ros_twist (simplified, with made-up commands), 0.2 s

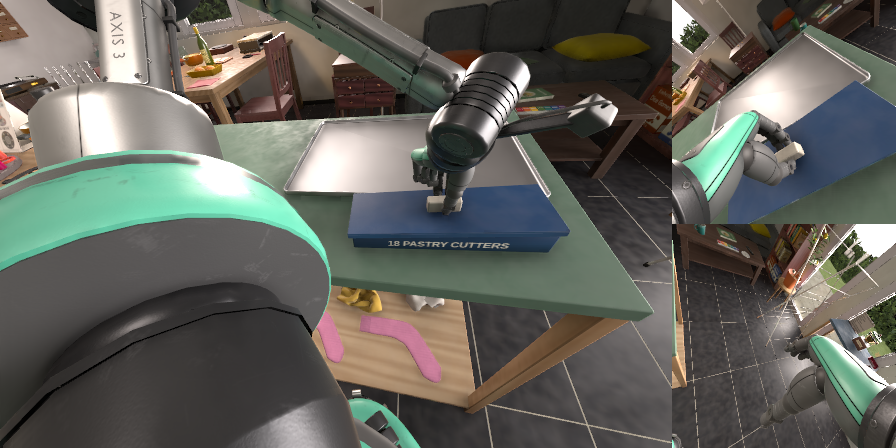R 461 -259 366, -1 0 -100, 100 0 -1, 96, tips 15 -12 123, 21 106 124, 4 106 125, -13 107 122, -28 104 102. L 415 257 67, 4 -2 -100, -66 -75 -1, 14, tips 15 -29 124, 23 -58 125, 6 -58 125, -10 -43 56, -22 -42 51. Base. Head 57 40. Camera 118 71 354, 30 64 -70, 83 -54 -14

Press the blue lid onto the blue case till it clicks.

right_twist: {linear: {x: 0.000, y: 0.000, z: 0.000}, angular: {x: 0.00, y: 0.00, z: 0.00}}
right_gripper: {position: 0.096}
right_thumb: {thumb_x: 0.000, thumb_y: 0.000, thumb_z: 0.000}
right_index: {index_x: 0.000, index_y: 0.000, index_z: 0.000}
right_middle: {middle_x: 0.000, middle_y: 0.000, middle_z: 0.000}
right_ring: {ring_x: 0.000, ring_y: 0.000, ring_z: 0.000}
right_little: {little_x: 0.000, little_y: 0.000, little_z: 0.000}
left_twist: {linear: {x: 0.006, y: -0.008, z: 0.006}, angular: {x: 0.05, y: 0.06, z: 0.00}}
left_gripper: {position: 0.000}
left_thumb: {thumb_x: 0.000, thumb_y: 0.000, thumb_z: 0.000}
left_index: {index_x: 0.000, index_y: 0.000, index_z: 0.000}
left_middle: {middle_x: 0.000, middle_y: 0.000, middle_z: 0.000}
left_ring: {ring_x: 0.000, ring_y: 0.000, ring_z: 0.000}
left_little: {little_x: 0.000, little_y: 0.000, little_z: 0.000}
cmd_vel: {linear: {x: 0.000, y: 0.000}, angular: {z: 0.00}}
head: {pan: 0.00, tilt: 0.00}
